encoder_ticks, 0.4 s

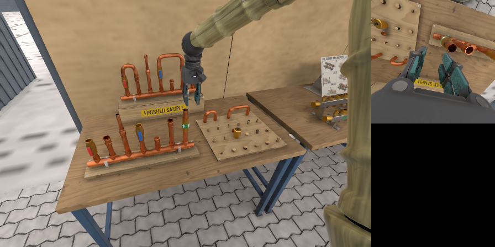R joints 145 17 20 93 -29 -59 24, 789 -212 276, 0 1 -100, 1 100 1, 39. Torso joints 600. Base. Head -14 37. Camera 135 -22 651, 78 -19 -60, -24 -97 0
3694,2245,2272,3111,1717,1373,2316,39,600,0,0,2048,1889,2468

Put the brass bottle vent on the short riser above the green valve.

3662,2302,2225,3099,1674,1399,2278,39,599,0,0,2048,1890,2468
